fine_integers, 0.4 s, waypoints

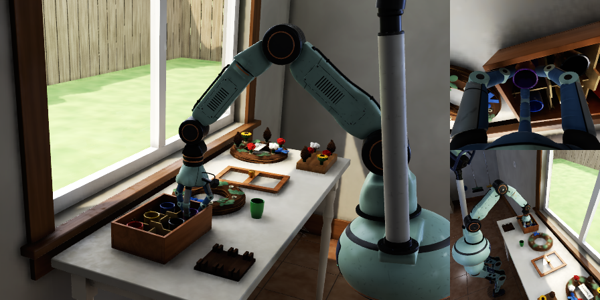R 485 74 65, 1 0 -100, 75 66 1, 38, tips 0 -26 146, 23 14 146, -24 14 146. Base. Camera -176 1378 716, 38 -88 -30, -91 -41 4
48468,7391,6473,12868,28570,78,3800,0,-2608,14602,2298,1415,14619,-2409,1414,14583,0,0,0

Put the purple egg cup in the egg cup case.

48459,7384,6683,12870,28576,82,4734,0,-3187,14597,2809,1752,14644,-2965,1685,14594,3,-22,0
